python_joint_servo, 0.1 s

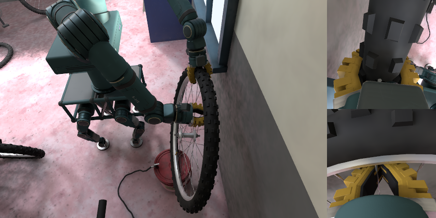R joints 58 51 8 104 -56 -56 10, 551 -506 756, 97 0 -24, -5 -98 -21, 0. L joints -30 81 17 61 -26 35 -30, 549 -328 771, 8 -41 -91, -99 -13 -2, 35. Torso joints 20. Camera 432 -958 1388, -5 62 -78, 99 -4 -9
right.servo_j([1.004, 0.895, 0.136, 1.810, -0.982, -0.986, 0.171])
right.gripper.move(0.000)
left.servo_j([-0.527, 1.416, 0.288, 1.059, -0.462, 0.617, -0.530])
left.gripper.move(0.035)
torso.move(0.020)

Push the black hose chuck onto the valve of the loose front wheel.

right.servo_j([1.008, 0.901, 0.133, 1.807, -0.987, -0.990, 0.171])
right.gripper.move(0.013)
left.servo_j([-0.528, 1.414, 0.284, 1.071, -0.464, 0.597, -0.522])
left.gripper.move(0.027)
